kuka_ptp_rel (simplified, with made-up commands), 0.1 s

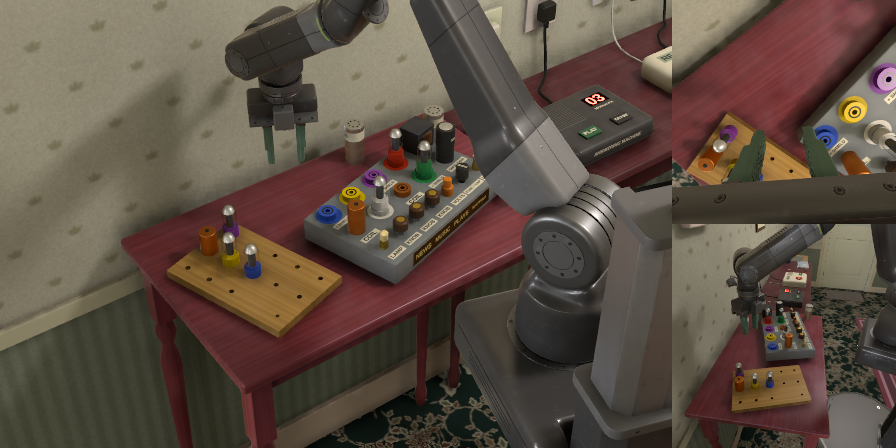R joints -38 47 77 0 57 49, 539 286 944, 0 0 -100, -19 -98 0, 38. Torso joints 494. Camera -954 607 2025, 75 -20 -63, -28 -96 -3

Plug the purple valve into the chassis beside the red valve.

PTP_REL {A1 -2.13, A2 1.49, A3 -1.75, A4 -0.44, A5 0.55, A6 1.66}
